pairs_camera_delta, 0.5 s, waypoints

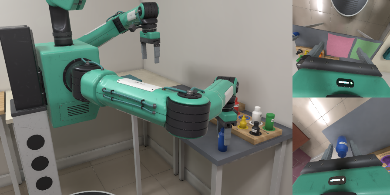R 296 156 1003, 5 94 32, -13 -32 94, 56. L 19 -180 1198, 4 94 33, -46 -28 84, 110. Base. Camera 546, -5 -94 -33

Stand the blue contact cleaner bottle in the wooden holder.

R: position x=+0 y=+0 z=+0 rotation rx=+0.0 ry=+0.0 rz=+0.1 grip=-32 | L: position x=+0 y=+0 z=+0 rotation rx=+0.0 ry=+0.0 rz=-0.1 | base forward=+0 left=+0 turn_left=+0.0
